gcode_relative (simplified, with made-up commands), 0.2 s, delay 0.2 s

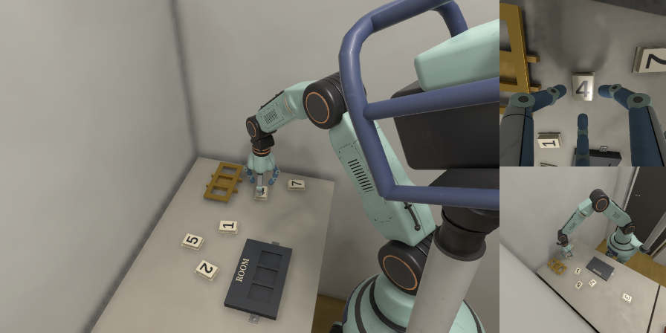R 489 -196 54, 0 0 -100, -100 6 0, 55, tips 0 -37 146, 30 18 146, -30 18 146. Base. Camera 26 543 920, 42 -61 -67, -83 -56 -2

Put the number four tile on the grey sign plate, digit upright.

G91 G1 X-0.9 Y0.4 Z-14.3 A0.0 B0.0 C0.0 S57.0
